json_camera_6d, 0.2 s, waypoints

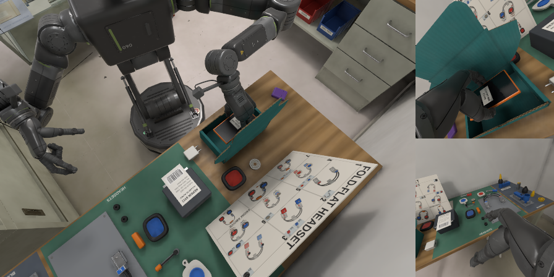R -382 34 629, 72 24 65, 0 94 -35, 96, tips 15 -12 123, 24 105 124, 6 106 125, -10 40 66, -22 39 60. L 97 -57 747, 2 35 94, -65 -71 28, 65, tips 16 -10 124, 24 -90 125, 6 -91 125, -10 -43 56, -22 -42 51. Base. Camera 1581, -2 -35 -94
{"right": {"position": [-0.382, 0.034, 0.629], "rotation": [0.693, -0.256, -0.674, 0.004, 0.936, -0.351], "gripper": 0.096, "thumb": [0.015, -0.012, 0.123], "index": [0.024, 0.105, 0.124], "middle": [0.006, 0.106, 0.125], "ring": [-0.010, 0.040, 0.066], "little": [-0.022, 0.039, 0.060]}, "left": {"position": [0.097, -0.057, 0.747], "rotation": [-0.762, 0.612, -0.213, -0.648, -0.710, 0.277], "gripper": 0.065, "thumb": [0.016, -0.010, 0.124], "index": [0.024, -0.090, 0.125], "middle": [0.006, -0.091, 0.125], "ring": [-0.010, -0.043, 0.056], "little": [-0.022, -0.042, 0.051]}, "base": [0.000, 0.000, 0.000]}

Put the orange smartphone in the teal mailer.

{"right": {"position": [-0.382, 0.034, 0.629], "rotation": [0.693, -0.256, -0.674, 0.004, 0.936, -0.352], "gripper": 0.096, "thumb": [0.015, -0.012, 0.123], "index": [0.023, 0.106, 0.124], "middle": [0.006, 0.106, 0.125], "ring": [-0.010, 0.040, 0.066], "little": [-0.021, 0.038, 0.060]}, "left": {"position": [0.099, -0.058, 0.758], "rotation": [-0.762, 0.611, -0.214, -0.647, -0.711, 0.276], "gripper": 0.050, "thumb": [0.018, -0.029, 0.122], "index": [0.023, -0.078, 0.125], "middle": [0.006, -0.084, 0.125], "ring": [-0.011, -0.042, 0.056], "little": [-0.022, -0.042, 0.051]}, "base": [0.000, 0.000, 0.000]}
